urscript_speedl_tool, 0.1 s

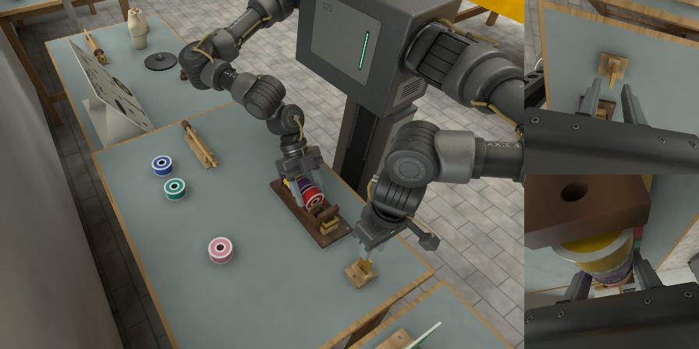R 124 736 580, 33 78 -53, 85 0 53, 57. L 232 679 391, 0 100 1, -85 1 -52, 30. Camera 795, 0 75 67, 100 0 0

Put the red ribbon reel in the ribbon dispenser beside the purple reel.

speedl(in_tool([0.000, 0.000, 0.000, 0.00, 0.00, 0.00]), a=5) # right
rq_move(97) # right
speedl(in_tool([0.000, 0.000, 0.000, 0.00, 0.00, 0.00]), a=5) # left
rq_move(184) # left
